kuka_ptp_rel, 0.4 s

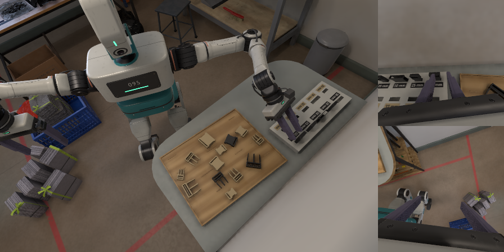R joints 154 66 -116 106 -56 115 -138, 330 -350 232, 0 0 -100, 0 -100 0, 128. L joints 124 99 -113 117 -127 72 54, 470 576 90, 61 40 -68, 54 -84 0, 37. Torso joints 175. Base. Camera 746 157 833, -50 2 -87, 23 97 -11

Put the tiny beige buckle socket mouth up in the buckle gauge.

L: PTP_REL {A1 -1.77, A2 -18.90, A3 1.15, A4 -9.54, A5 12.10, A6 13.18, A7 16.85}
L: GRIP(35.0)
